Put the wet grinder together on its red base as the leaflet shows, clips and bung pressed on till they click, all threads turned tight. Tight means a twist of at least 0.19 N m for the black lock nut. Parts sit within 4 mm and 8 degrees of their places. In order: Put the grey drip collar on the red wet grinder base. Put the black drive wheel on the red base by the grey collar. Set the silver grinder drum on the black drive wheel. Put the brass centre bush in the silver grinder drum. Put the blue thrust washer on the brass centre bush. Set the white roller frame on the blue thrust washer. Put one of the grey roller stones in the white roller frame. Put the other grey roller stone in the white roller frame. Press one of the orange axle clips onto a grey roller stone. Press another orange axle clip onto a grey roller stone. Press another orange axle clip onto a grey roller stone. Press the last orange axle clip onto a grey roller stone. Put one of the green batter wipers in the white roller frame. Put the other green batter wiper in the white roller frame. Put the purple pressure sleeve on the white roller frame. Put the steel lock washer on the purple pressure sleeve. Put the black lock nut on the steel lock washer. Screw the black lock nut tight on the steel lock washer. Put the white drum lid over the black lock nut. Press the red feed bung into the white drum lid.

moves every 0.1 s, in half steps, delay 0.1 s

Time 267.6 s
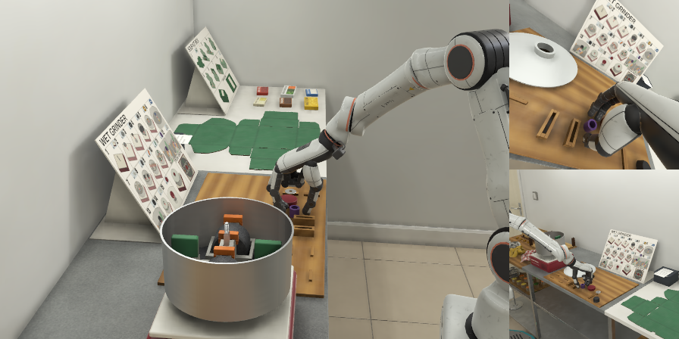C524 R529682595501600500404501529040t521536676i534597678m509597678r486558594l470555584e602562511

hold
R503498499t500503500i500497500m500498500
Rt500506500i500495500m500495500
R501498498i500495500
Rt500504500i500495500m500495500
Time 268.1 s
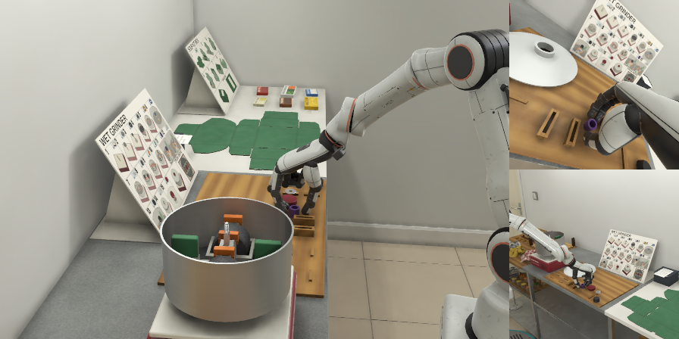C524 R530682595501600500404501530030t521541676i534592678m509593678r486558594l470555584e603562511

Rt500504500i500495500m500495500
Ri499494500m500495500
Rt500503500i499494500m500495500
Rt500504500i500494500m500495500
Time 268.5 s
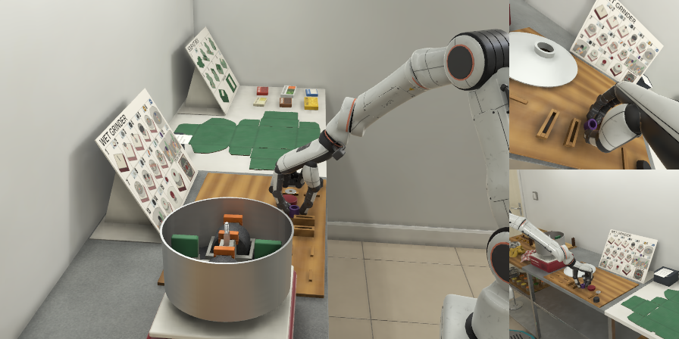C524 R529682595501600500404501530021t521544677i534586679m509587678r486558594l470555584e603562511

Rt500499500i500500499m500495500
Ri500501499m500495500
Rt500505499i499496499m500499499
Rt501511498i499493499m500500499r500500497l500501497
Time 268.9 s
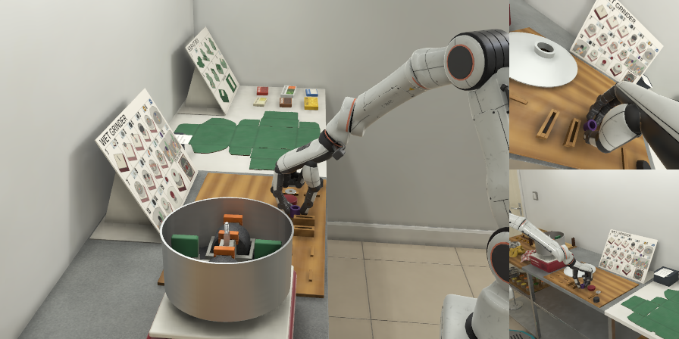C524 R529681595501600500404501530020t521543677i534585678m509582678r486558594l470555584e603562511

Rt501509498i500495499r500500496l501500496
Rt501508498i499495499m499499499r500500496l501501496
Rm499498499r500500496l501501496
Ri499494498r500500496
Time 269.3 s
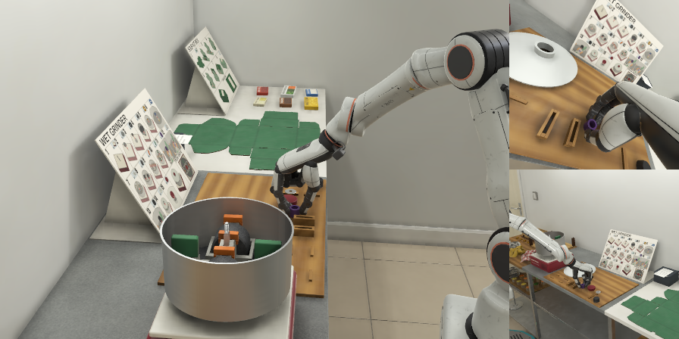C524 R529681595501600500404500530018t521545677i534585679m509584677r486558588l470557579e603562511

Rr500501496l500501497
R501496498r500501496l500501497
R501482498
R500464496r499501496l500501497
